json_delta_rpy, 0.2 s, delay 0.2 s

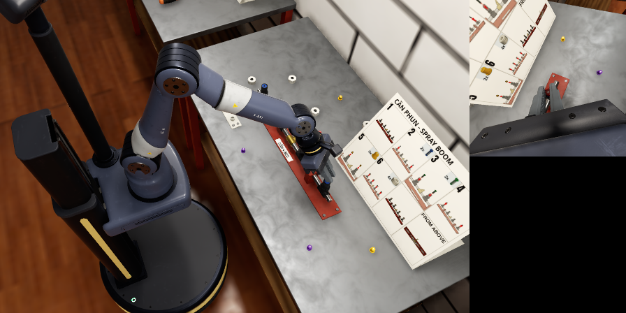R 536 -283 147, 34 -43 -84, -78 -63 0, 11. Base. Camera 57 -695 1130, 22 50 -84, 92 -40 0

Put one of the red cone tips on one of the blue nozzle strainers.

{"arm": {"position": {"x": 0.2, "y": -0.7, "z": -0.6}, "grip": 0.07}}
